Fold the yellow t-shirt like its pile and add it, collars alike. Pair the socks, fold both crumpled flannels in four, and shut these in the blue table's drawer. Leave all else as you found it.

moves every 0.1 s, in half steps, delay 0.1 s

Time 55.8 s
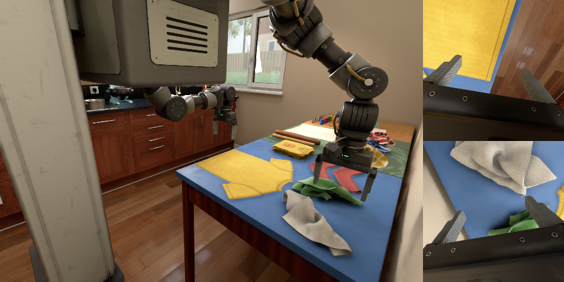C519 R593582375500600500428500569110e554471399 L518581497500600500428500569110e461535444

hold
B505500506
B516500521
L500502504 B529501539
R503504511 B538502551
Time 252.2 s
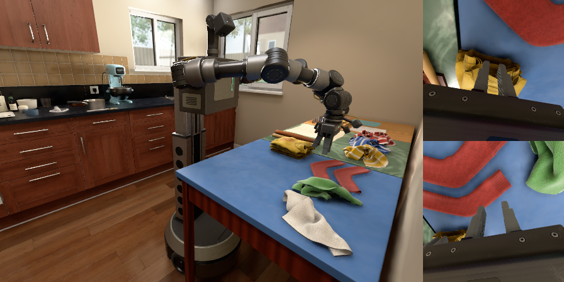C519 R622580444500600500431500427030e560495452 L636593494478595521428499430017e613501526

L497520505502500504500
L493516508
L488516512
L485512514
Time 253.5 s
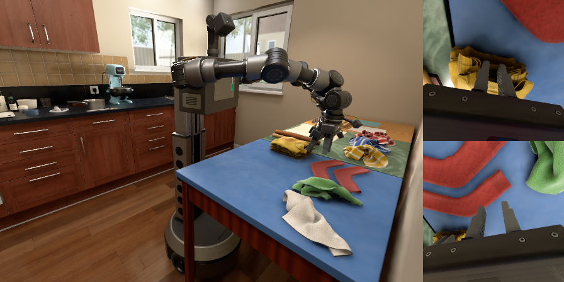C519 R622580444500600500431500427030e560495452 L632598498476595522428498430017e617502530

L500500500500500500540
L500500500500500500540
L500500500500500500529
hold
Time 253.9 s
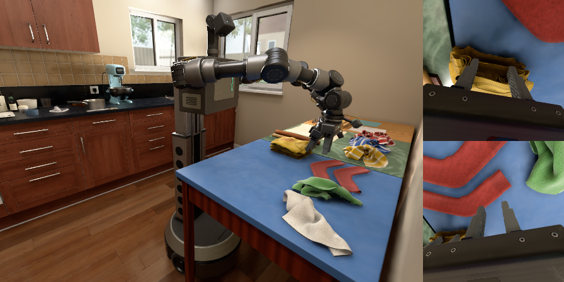C519 R622580444500600500431500427030e560495452 L632598498476595522428498430068e616502530

hold
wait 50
R500506500501496498503 L509498494498500496490
R500512500499492497500 L518496483494502494490
R500522500498486496500 L529494471490506489490e497510493
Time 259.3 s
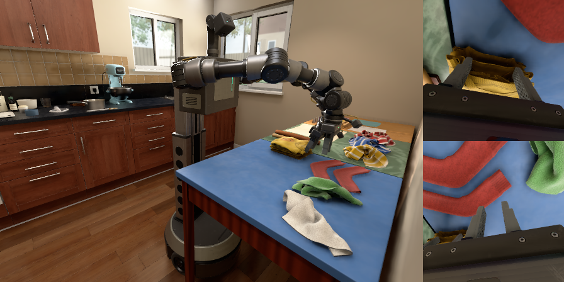C519 R622581444500600500432500426033e559495451 L633598497477595521428498430076e616502530

R500526500496480495500e497516486 L535494465488508488500
R503530499495478492500 L540498466485512486500
R503530499495480492500 L540498466483516485462
R501530498495480492500 L539498467482518484500e512498514
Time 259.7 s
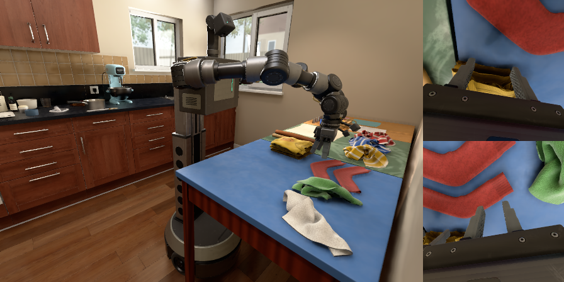C519 R622586444504600498442500418033e559498447 L640597491486598514424498436066e616503529

R500532500495480492500e492518474 L536500471480518483500e518504525
R500532500495480492500 L537502473480518483500e520506529
R502534501495480492500 L538502472482518484500e517502522
R502536501495482492500 L535508472481518486500e518504525
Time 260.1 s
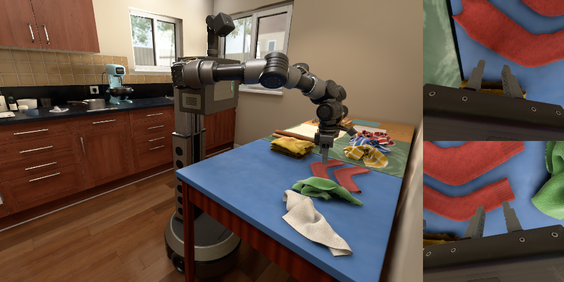C519 R623592444510599495454500411033e557501444 L647597485498600502416499446032e619504533

R500540500498486492500 L532516475481520489500
R500534500500488493500 L531518476482518491500
R498534499499490495500 L523524481484516492500
R501526498498494496500 L518520485487512494500
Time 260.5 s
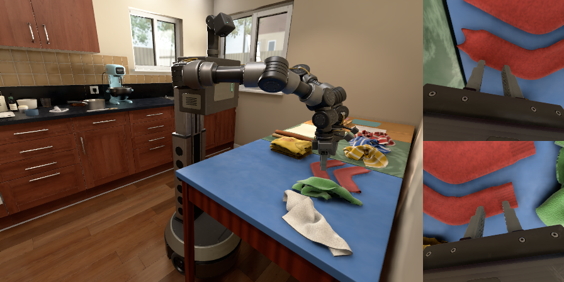C519 R623600444515599495463501407033e556505440 L653601480504599490410500457032e621506537

R500520500499494497500 L513514489491508495500
R499510502 L508508495495504497500
hold
hold
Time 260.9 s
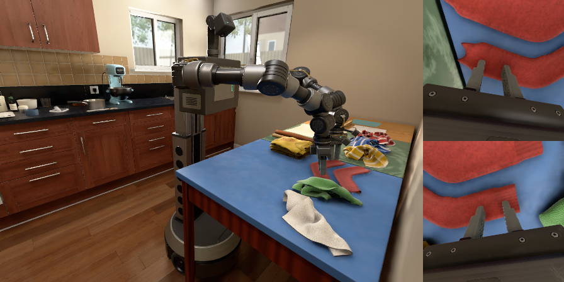C519 R623603444516598495466500406033e556506440 L656603478507599485408500461032e622508538

hold
hold
R502502501 L500504500
R501506503 L500508500
R501512503 L497512501
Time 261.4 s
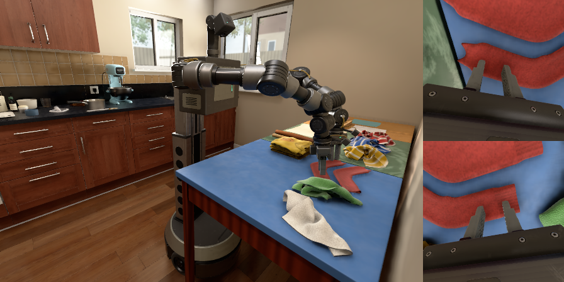C519 R623603444517598495466501406033e556507440 L656604478507599484408500461032e622509538

R501516503 L500514500498502499500
R501514503497500501500e503520507 L500512500
R499510502e501520503 L500510500
hold
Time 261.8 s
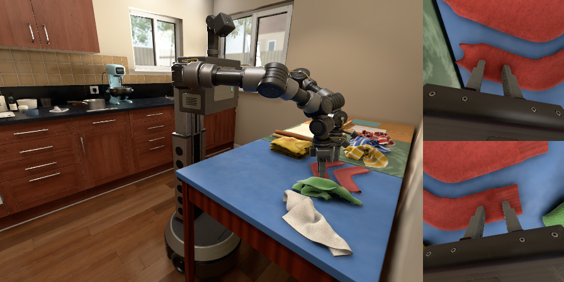C519 R623606445516598494466500406033e556510441 L656606478507598484407500462032e622510539

hold
hold
hold
hold
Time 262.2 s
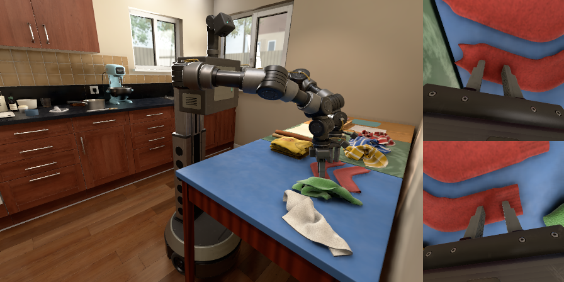C519 R623606445516598494466499406033e556510441 L656607478507598484407500462032e622510538

R500500500
R500502500 L500502500
R500504500 L500504500
R500506500 L500506500
R500506500 L500506500
R500504500500500500497 L500506500
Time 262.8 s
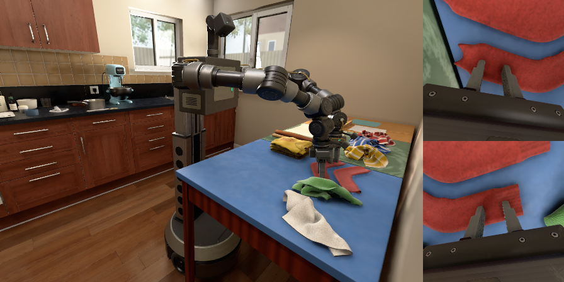C519 R623607444516598494466499406033e556511441 L656607478507598484407500462032e622511538

R501504498500500500509 L498504499
R503504499 L499506497
L501506498
R500504500
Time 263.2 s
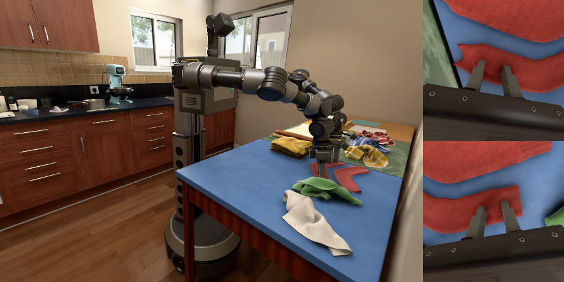C519 R623608444516598494466499406032e557512442 L656608478507598483408500462032e622512538

hold
hold
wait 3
R502504501500500500490 L500506500500500500490
R502506501500500500490 L498506499500500500490
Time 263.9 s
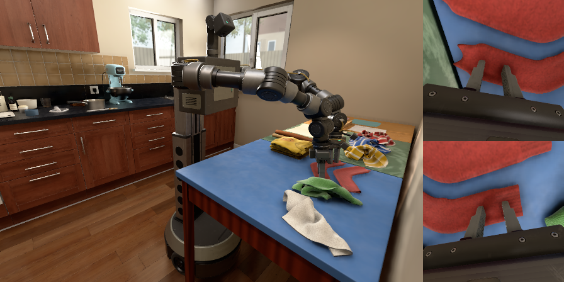C519 R623608444516598493466499406032e557512442 L656608478507598484408500462032e622512538

R502506501500500500490 L498506499500500500490
L500506500502500501490
R501504498500500500490 L500506500502500501490
R501504498502500501490 L501506498500500500494
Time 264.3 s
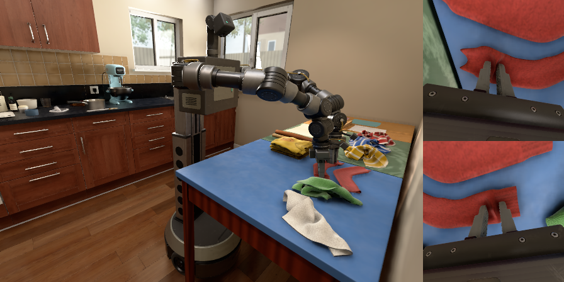C519 R623608445517598494466500406013e557512442 L655608478507598484408500462012e621512537

R501506498500500500494 L500506500500500500494
R501506498500500500494
L502506501500500500495
hold
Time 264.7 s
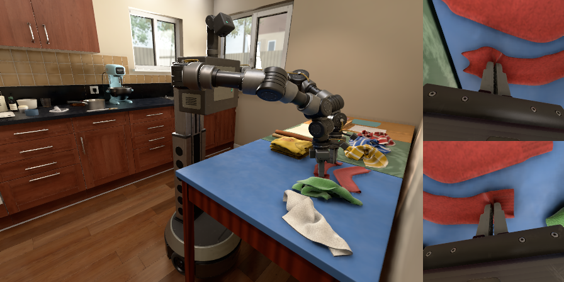C519 R623608445517598494466500406005e557512442 L655608478507598484408500462002e622512538

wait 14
L500508500
hold
L500506500
hold
hold
hold
hold
hold
hold
hold
hold
hold
hold
L502508501
hold
hold
L500506500
hold
hold
hold
hold
hold
hold
L502508501
hold
hold
R500506500 L500506500
R502506501 L498506499
R502506504 L497508498
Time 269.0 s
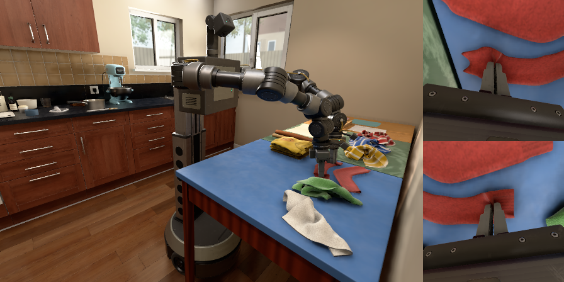C519 R623608445517598494466500406005e557512442 L655608478507598483408500462002e622512538

R501506505 L495506497
R501506505 L495506497
R503506507 L495506497
L495508497
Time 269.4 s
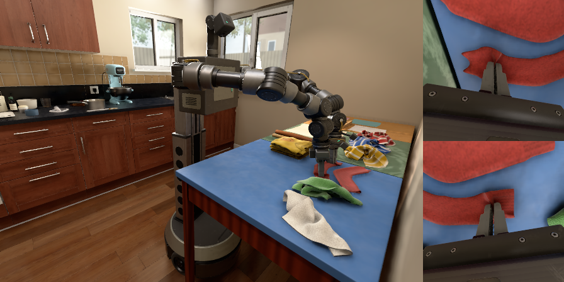C519 R623608445517598494466500406005e557512442 L655608477507598484408500462002e622512538

R502506504 L494506499
R501506503
hold
hold
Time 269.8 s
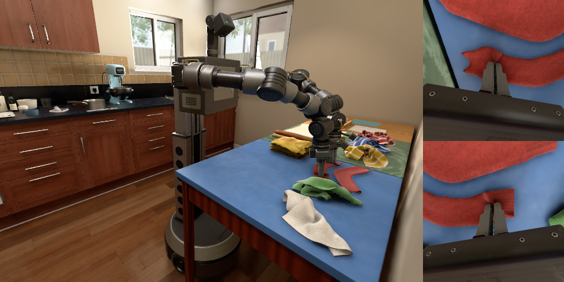C519 R624608446517598494466500406005e557512443 L654608477507598483408500462002e622511538

hold
R501502503 L498502499502500501500
R502496501 L500496500
R503486499 L502486497499500502500
R505476496499500497500 L505478496497500501500
